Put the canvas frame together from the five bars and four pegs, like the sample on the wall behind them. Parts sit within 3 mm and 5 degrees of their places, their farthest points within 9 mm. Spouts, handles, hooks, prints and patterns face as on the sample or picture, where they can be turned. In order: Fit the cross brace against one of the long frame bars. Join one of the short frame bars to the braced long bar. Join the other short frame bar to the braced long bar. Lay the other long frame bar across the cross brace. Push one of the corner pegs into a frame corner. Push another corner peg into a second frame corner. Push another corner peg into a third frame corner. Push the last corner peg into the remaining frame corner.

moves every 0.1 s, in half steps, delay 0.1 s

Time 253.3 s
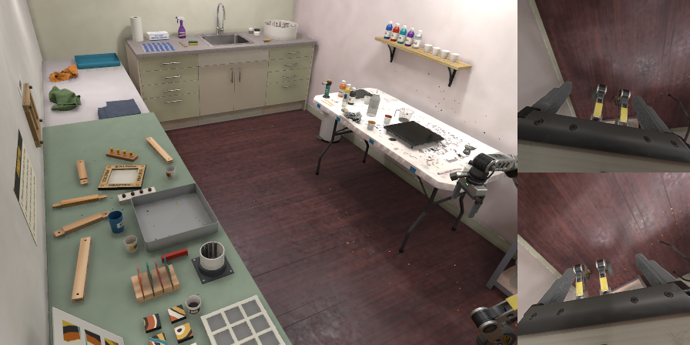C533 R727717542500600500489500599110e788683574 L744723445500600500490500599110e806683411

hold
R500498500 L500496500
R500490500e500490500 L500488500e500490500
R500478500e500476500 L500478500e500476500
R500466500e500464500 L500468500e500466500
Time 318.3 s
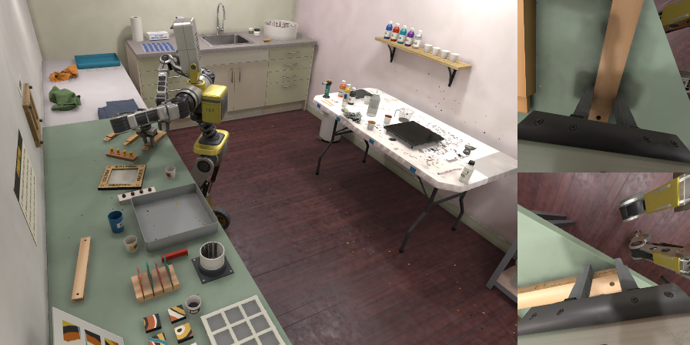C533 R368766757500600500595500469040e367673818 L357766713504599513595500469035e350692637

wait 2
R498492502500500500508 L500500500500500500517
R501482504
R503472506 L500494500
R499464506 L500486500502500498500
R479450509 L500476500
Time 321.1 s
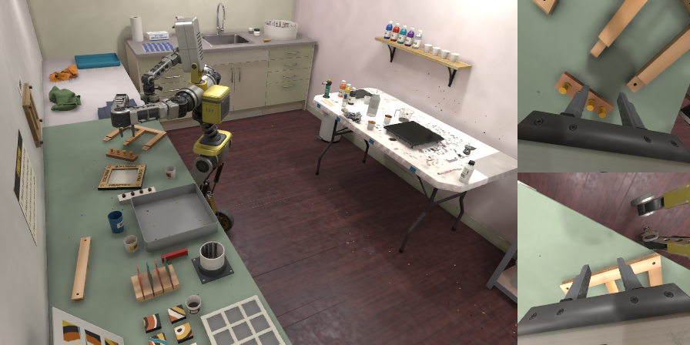C533 R349743780500600500590500456048e392664833 L332744702500600500599500515052e351681633

B488501434
B487501429
R502500502 B486501425
B485501422
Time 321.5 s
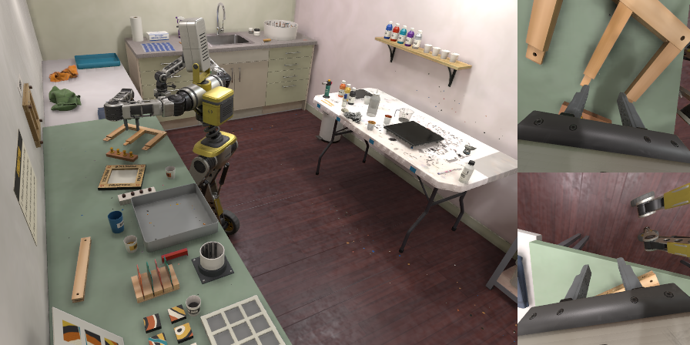C533 R367743795500600500578500438048e420664838 L334744723500600500600500494052e338681652

B485501420
B486501420
B486501421
B486501423
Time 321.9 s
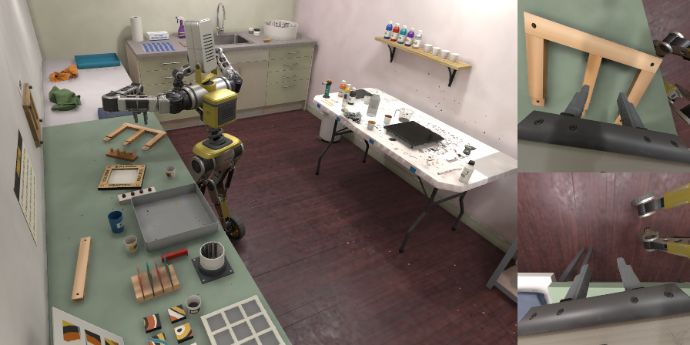C533 R391743808500600500561500421048e453664837 L342744746500600500595500470052e328681675

B486501427
B487501432
B489501438
B490500444
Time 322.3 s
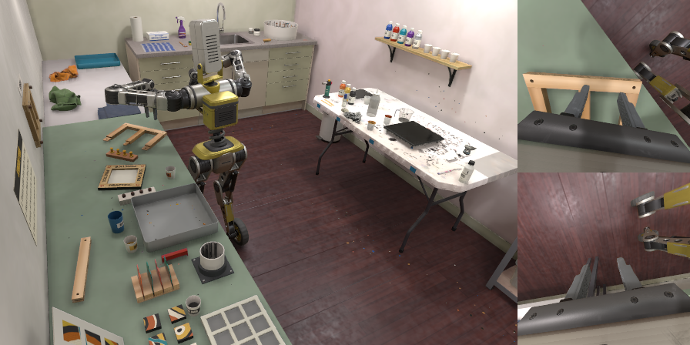C533 R414743814500600500543500410048e480664829 L353743763500600500587500451052e324681697

R498500500 B491500452
B493500461
R498500498 B495500471
L498500498 B497500481
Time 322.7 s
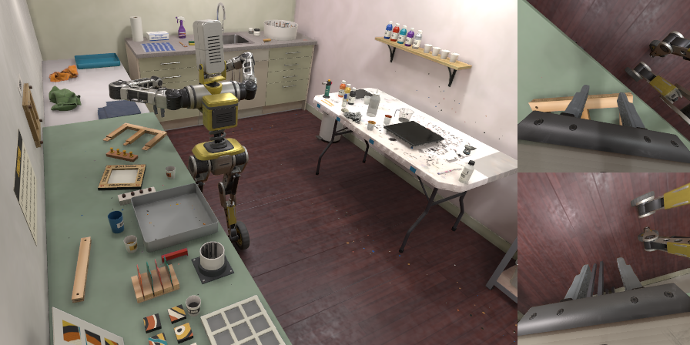C533 R427743815500600500532500405048e495664822 L361743772500600500580500441052e325681710

B498500491
R498500500 B497500498
B491500501
B482500501
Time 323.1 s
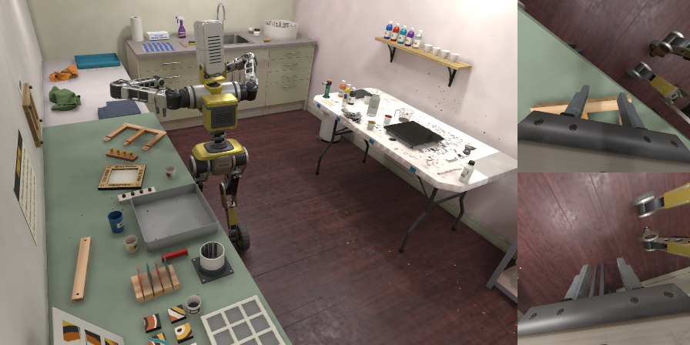C533 R429743814500600500530500405048e497664819 L362744772500600500580500439052e325681710

B473500500
B464500500
L500500498 B457500500
B451500500
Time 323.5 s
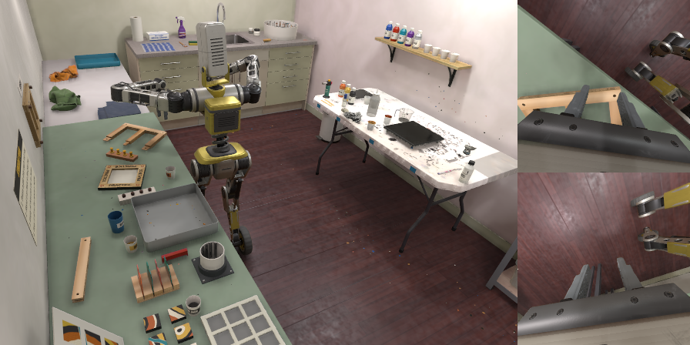C533 R435743800500600500531500405048e503664806 L368744759500600500580500440052e331681697

B445500500
B440500501
B436500501
B433500501
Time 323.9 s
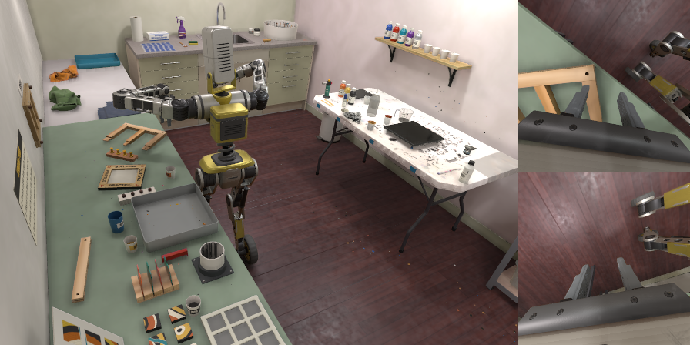C533 R446743777500600500531500405048e514664783 L379744735500600500580500440052e342681673

B431500501
B430500501
B430500501
B431500500
